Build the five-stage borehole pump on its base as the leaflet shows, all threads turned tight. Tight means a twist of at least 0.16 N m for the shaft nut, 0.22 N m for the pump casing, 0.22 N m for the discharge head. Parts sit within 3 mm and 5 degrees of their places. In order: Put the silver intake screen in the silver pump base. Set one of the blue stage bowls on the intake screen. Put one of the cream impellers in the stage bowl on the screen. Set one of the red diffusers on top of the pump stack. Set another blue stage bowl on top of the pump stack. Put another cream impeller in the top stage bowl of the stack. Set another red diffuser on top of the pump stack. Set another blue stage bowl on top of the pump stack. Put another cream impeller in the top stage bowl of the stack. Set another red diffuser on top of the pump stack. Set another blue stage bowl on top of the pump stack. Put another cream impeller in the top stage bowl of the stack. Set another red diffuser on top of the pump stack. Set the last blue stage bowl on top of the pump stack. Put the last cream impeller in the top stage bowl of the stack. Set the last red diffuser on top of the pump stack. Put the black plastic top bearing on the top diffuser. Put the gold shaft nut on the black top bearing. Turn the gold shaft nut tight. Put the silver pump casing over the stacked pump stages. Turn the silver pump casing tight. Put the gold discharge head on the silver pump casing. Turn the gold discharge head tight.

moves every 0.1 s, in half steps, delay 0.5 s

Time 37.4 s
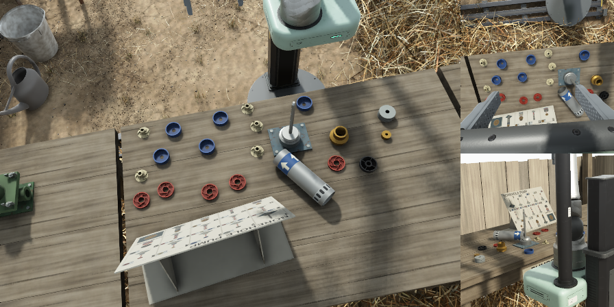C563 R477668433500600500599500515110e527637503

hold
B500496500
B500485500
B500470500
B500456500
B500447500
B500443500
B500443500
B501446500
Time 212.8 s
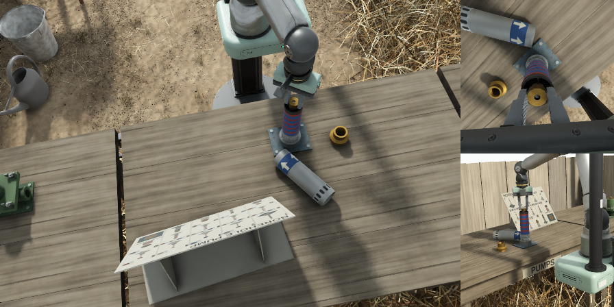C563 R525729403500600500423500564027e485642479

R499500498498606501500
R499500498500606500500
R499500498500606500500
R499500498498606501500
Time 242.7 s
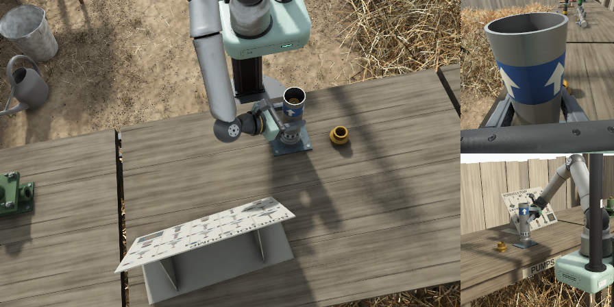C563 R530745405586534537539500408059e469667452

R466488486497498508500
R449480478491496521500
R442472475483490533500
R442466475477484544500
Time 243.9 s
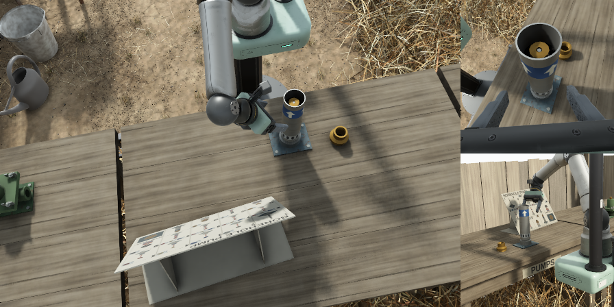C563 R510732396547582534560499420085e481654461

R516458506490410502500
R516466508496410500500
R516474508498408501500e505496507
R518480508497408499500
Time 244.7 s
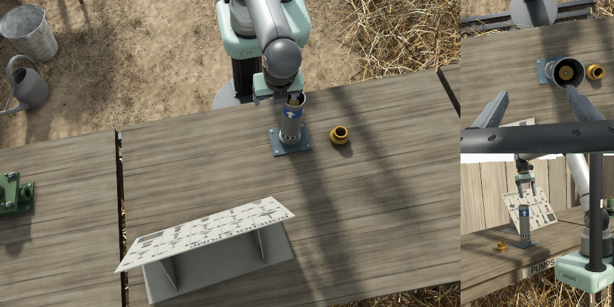C563 R512711396493597523596500528085e492647469

R516498506498410494500
R515502505499408492500
R516504506501408491500e483488527
R516508506502410490500e479492522
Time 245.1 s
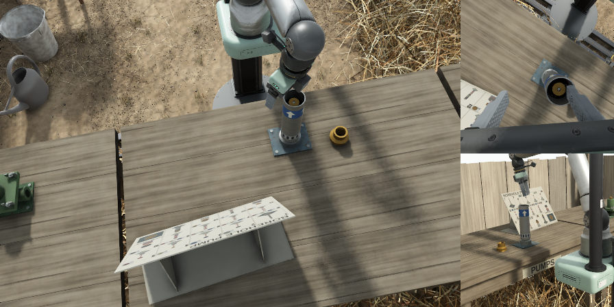C563 R516709397483598511555500583085e493643475

R516514508504410490500
R517518510504410490500
R515528511507410491500
R514540512510408492500
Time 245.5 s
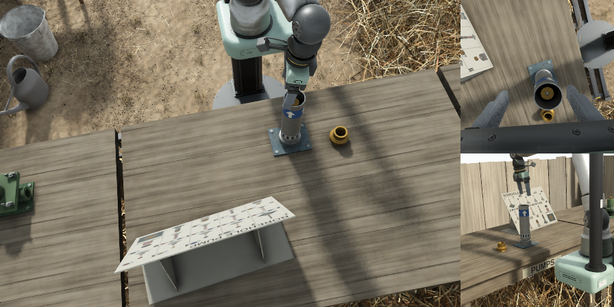C563 R519709399485599499489500599085e491640481

R512554508508420494500
R508564508507438495500
R505562507506460498500
R503546503502480499500
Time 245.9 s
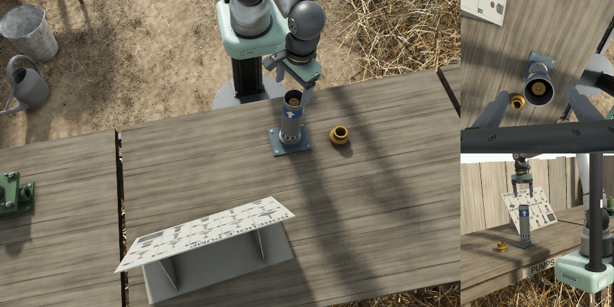C563 R523713401495600495428500570085e487640484

R503524501
R500508500
hold
hold
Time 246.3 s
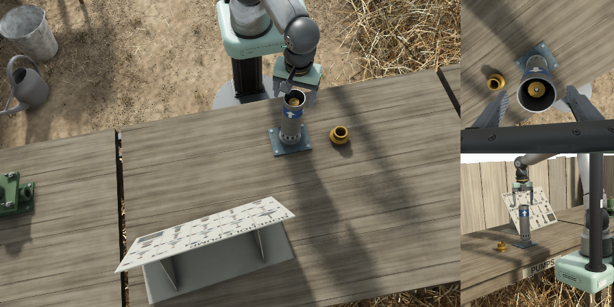C563 R525726403500600500404500529085e481643478

hold
R500500500500500500460
R500500500500500500460
R500500500500500500462
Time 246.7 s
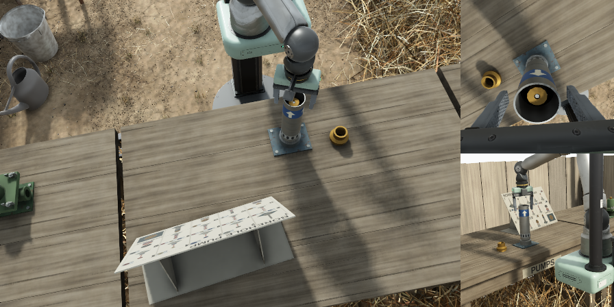C563 R525729403500600500403500526085e481644477

hold
R500500500500524500500
R500500500500566500500
R500500500500596500500
R500500500500606500500e521492509
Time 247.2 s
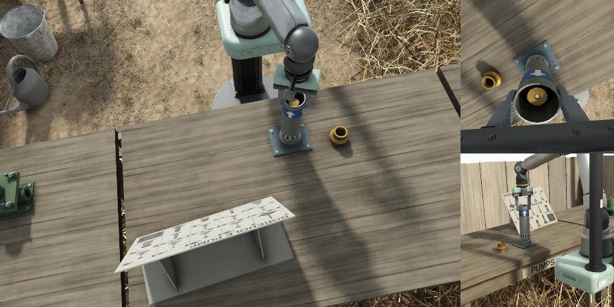C563 R525729403500600500403500526058e481644477

R500500500500606500500
R500500500500606500500
R500500500500606500500
R500500500500606500500
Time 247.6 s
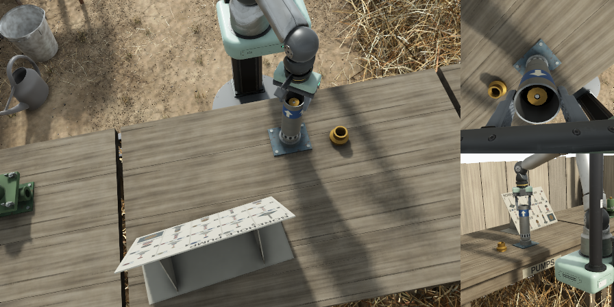C563 R525729403500600500423500564058e484642479

R500500500500604500500
R500500500500604500500
R499500498498606501500
R499500498498606501500
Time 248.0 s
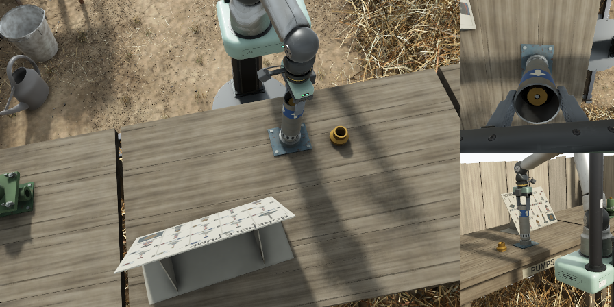C563 R525729403500600500493500600058e489641480

R499500498498606501500
R499500498498606501500
R499500498498606501500
R499500498498606501500
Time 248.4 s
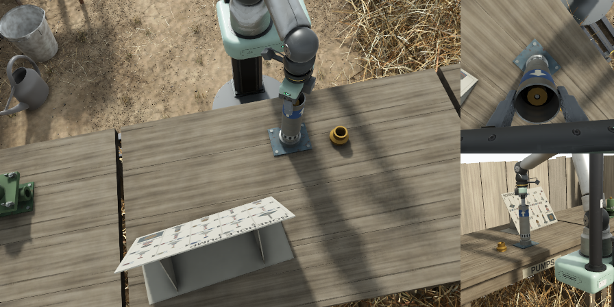C563 R525729403500600500566500575058e494640482

R499500498498606501500e506500504
R499500498500606500500
R499500498500604500500
R499500498500606500500
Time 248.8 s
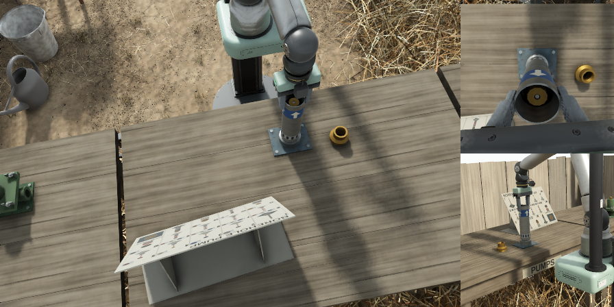C563 R525729403500600500600500504058e497639483

R497500499500606500500
R497500499500606500500
R497500499500606500500
R497500499500606500500
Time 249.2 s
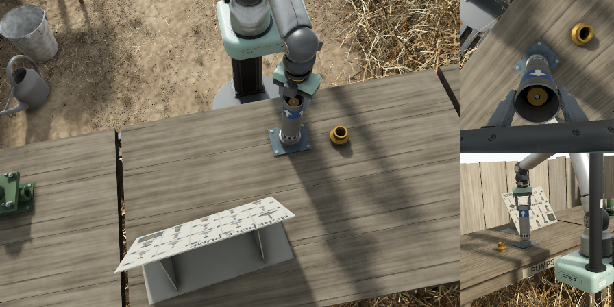C563 R525729403500600500573500431058e499639484

R497500499500582500500
R497500499500538500500
R498498501500510500500
hold
